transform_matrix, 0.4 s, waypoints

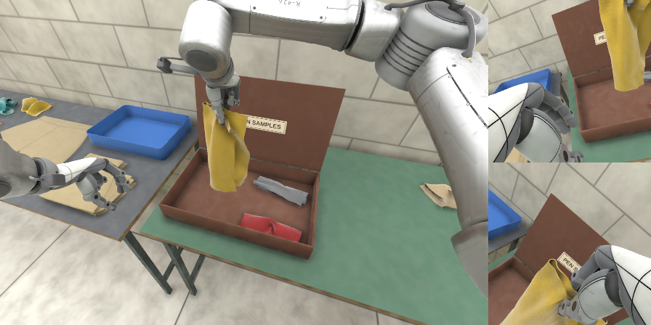R 626 -12 1208, -1 -1 -100, 96 -30 -1, 0, tips 17 41 135, 25 54 136, 9 53 136, -11 46 60. L 489 256 1093, -5 -26 -97, -99 17 0, 34, tips 14 -25 134, 26 -76 135, 7 -76 135, -11 -43 71. Base. Camera 135 -9 1509, 72 -9 -69, -12 -99 0
right matrix: 0.296 0.955 -0.008 0.626 0.955 -0.297 -0.005 -0.012 -0.007 -0.006 -1.000 1.208; gripper: 0.000; thumb: 0.017 0.041 0.135; index: 0.025 0.054 0.136; middle: 0.009 0.053 0.136; ring: -0.011 0.046 0.060
left matrix: -0.163 -0.986 -0.046 0.489 -0.951 0.169 -0.257 0.256 0.261 0.002 -0.965 1.093; gripper: 0.034; thumb: 0.014 -0.025 0.134; index: 0.026 -0.076 0.135; middle: 0.007 -0.076 0.135; ring: -0.011 -0.043 0.071
base: 0.000 0.000 0.000

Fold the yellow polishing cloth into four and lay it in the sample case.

right matrix: 0.342 0.940 0.001 0.673 0.940 -0.342 -0.002 0.003 -0.001 0.001 -1.000 1.192; thumb: 0.020 0.065 0.126; index: 0.022 0.042 0.131; middle: 0.006 0.042 0.129; ring: -0.011 0.045 0.061
left matrix: -0.163 -0.986 -0.046 0.489 -0.952 0.169 -0.256 0.256 0.260 0.002 -0.965 1.093; gripper: 0.035; thumb: 0.014 -0.025 0.135; index: 0.026 -0.076 0.136
